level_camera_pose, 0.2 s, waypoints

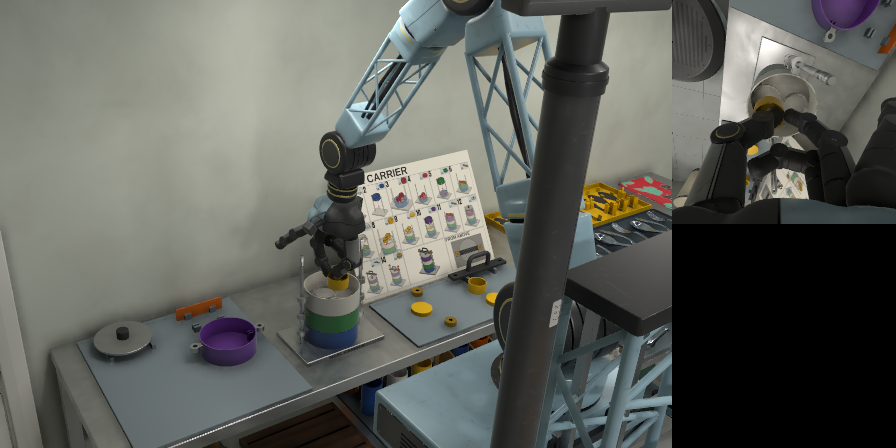R 9 791 1364, -9 99 8, -74 -12 66, 0, tips 0 -13 176, 30 123 158, 0 9 178, -30 -25 119. Base. Camera 972, 1 45 89, 100 -2 0
R502698591491599508426488566000t500500500i500500500m500500500r500500500 B500500500

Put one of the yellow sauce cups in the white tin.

R503701591t500504498i500499501m500494498
